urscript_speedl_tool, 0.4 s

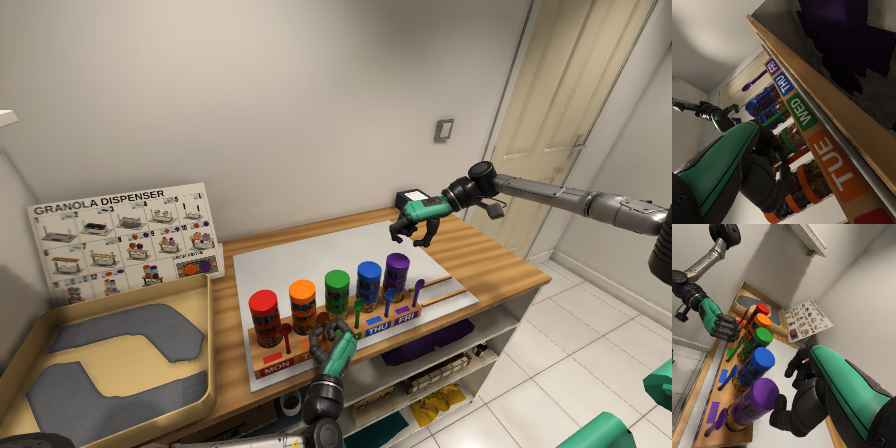R 173 382 509, -26 97 -1, -97 -26 -2, 15, tips 17 26 106, 17 68 108, 7 44 75, -10 41 66, -21 39 60. L -25 503 378, -48 0 87, -87 2 -48, 0, tips 18 -35 106, 19 -54 109, 6 -44 71, -10 -40 63, -22 -40 57. Base. Head -23 31. Camera 595, 0 54 84, 100 -1 0

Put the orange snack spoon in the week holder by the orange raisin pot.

speedl(in_tool([0.000, 0.000, 0.000, 0.00, 0.00, 0.00]), a=5) # right
rq_move(214) # right
set_thumb([0.000, 0.000, 0.000]) # right
set_index([0.000, 0.000, 0.000]) # right
set_middle([0.000, 0.000, 0.000]) # right
set_ring([0.000, 0.000, 0.000]) # right
set_little([0.000, 0.000, 0.000]) # right
speedl(in_tool([0.000, 0.000, 0.000, -0.12, 0.01, 0.05]), a=5) # left
rq_move(254) # left
set_thumb([0.000, 0.000, 0.000]) # left
set_index([0.000, 0.000, 0.000]) # left
set_middle([0.000, 0.000, 0.000]) # left
set_ring([0.000, 0.000, 0.000]) # left
set_little([0.000, 0.000, 0.000]) # left
set_base([0.000, 0.000, 0.000])
set_head([0.00, 0.00])
